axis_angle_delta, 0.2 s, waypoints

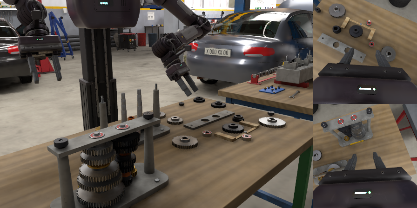R 456 -353 283, 57 0 -82, 0 -100 0, 50. L 423 188 160, 53 32 -79, 53 -85 1, 68. Base. Camera 1292 -513 439, -82 50 -29, 53 85 -1

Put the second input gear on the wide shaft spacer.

right position: 0.0 0.0 0.0
left position: 0.8 4.8 -1.7; rotation: 0.02 0.27 0.96 2.1
base: 0.0 0.0 0.0
